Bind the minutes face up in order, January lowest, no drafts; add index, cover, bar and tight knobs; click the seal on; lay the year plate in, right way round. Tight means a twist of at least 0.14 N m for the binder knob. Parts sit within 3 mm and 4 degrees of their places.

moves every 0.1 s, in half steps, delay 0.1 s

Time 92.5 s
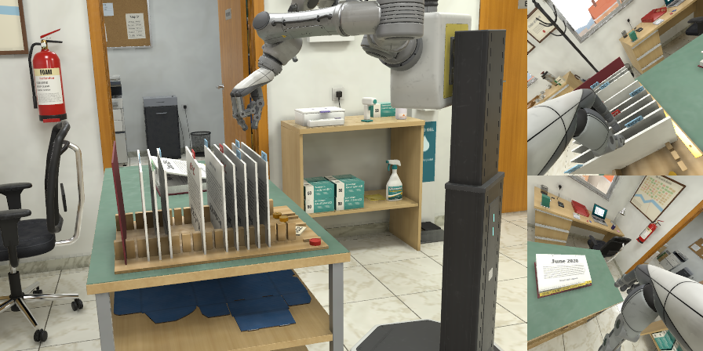C513 R513508765500600500419500558104t509490633i525612635m507613635r489613631e584467821 L489547620505600502596495529001t516462634i517437635m507453580r489457572e575482571

L515526457497508508500e535462505
L507518478498504506500e518476502
L504506493
hold
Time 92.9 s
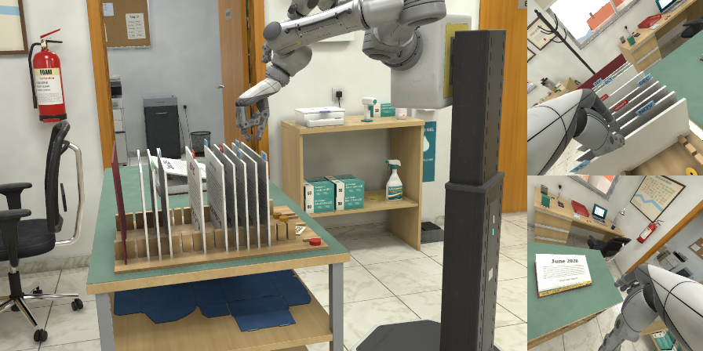C513 R513508765500600500419500558104t509490633i525612635m507613635r489613631e584467821 L491552612500600500597500523001t516462634i517437635m507453580r489457572e585475571

hold
L499466509t500499500e492474504
L493438522501500503500t501496500i500503500e487462508
L481444553499500504500t501495500i500504500e453476509
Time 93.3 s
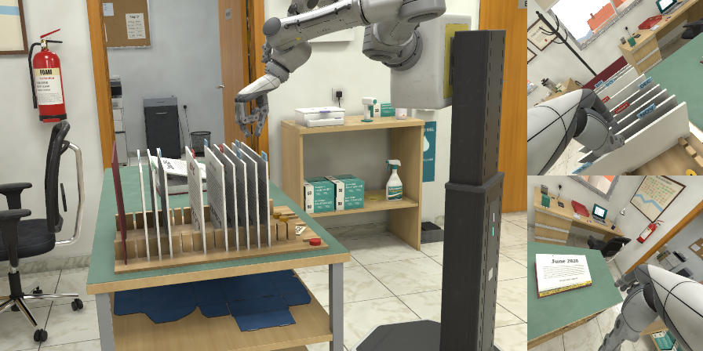C513 R513508765500600500419500558104t509490633i525612635m507613635r489613631e584467821 L490547613500600500597500524000t517462634i517437635m507453580r489457572e585472572

L465464583498500506500t501495500e411492510
L455482598498498506500t501496500i501504500e383494515
L454494599498498506500t500499500i500503500e374494526
L456498601497500508500t502491497i502509497m500500499r500500499e370492538
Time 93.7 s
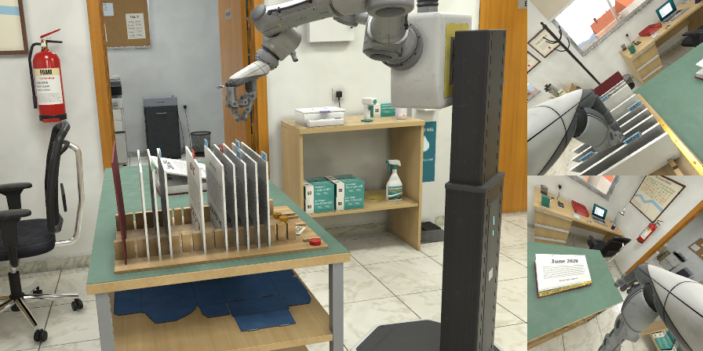C513 R513508765500600500419500558104t509490633i525612635m507613635r489613631e584467821 L482541631496600499597504525000t517456634i518442636m507453580r489457572e570469574

L458498602497500508500t502478491i504522490m500500496r500500497e370490549
L460498601497498508500t503475489i505524488
L459498600497498508500t503485494i502515494m500500497r500500497
L458498602500500507500t501494498i501505498m500500497r500500497
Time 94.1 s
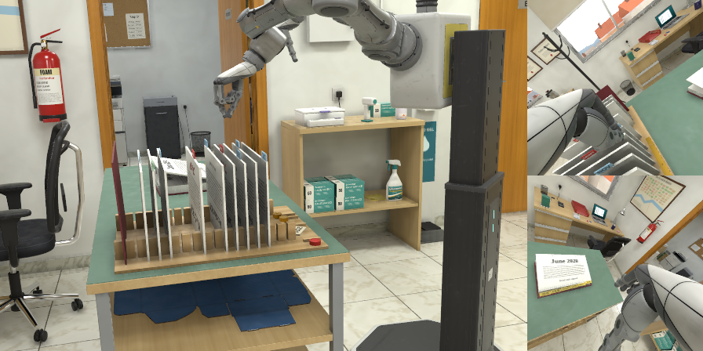C513 R513508765500600500419500558104t509490633i525612635m507613635r489613631e584466821 L472541652491600497596510525000t518454634i518444635m507453577r489457569e542467584

L456500601500500507500t500499499i500501500m500500497r500500497
L457500599497500508500m500500497r500500497
L459500600497500508500m500500497r500499498
L459498600499498509500i501502499m500500498e419498602
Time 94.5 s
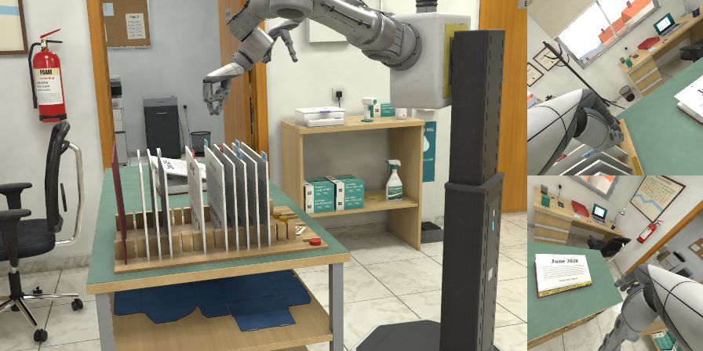C513 R513508765500600500419500558104t509490633i525612635m507613635r489613631e584466821 L461541674486599496596515525000t517456634i518443636m507453573r489457565e519466601

L458498602499498509500m500499500r500499500
L458496602499500509500m500500501
L457500599499500509500
L457498599499500509500
